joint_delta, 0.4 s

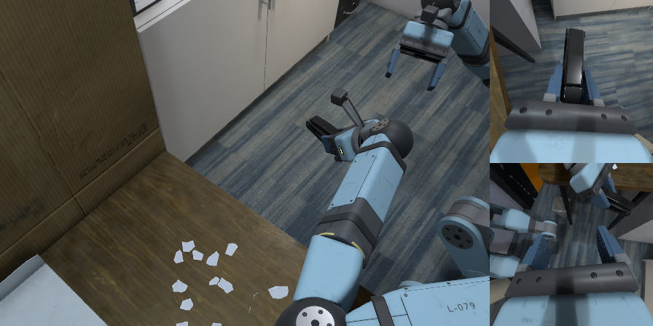R joints 45 16 -35 113 -93 89 -35, 483 -7 230, -19 80 -57, 96 28 6, 79. L joints 84 49 -97 128 -143 65 -107, 545 159 131, 67 -23 -71, -33 -94 -1, 29. Torso joints 169. Camera 316 750 847, 38 -47 -80, -78 -63 0

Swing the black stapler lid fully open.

R540479441459541575455488 L527467477558580365315471 T499
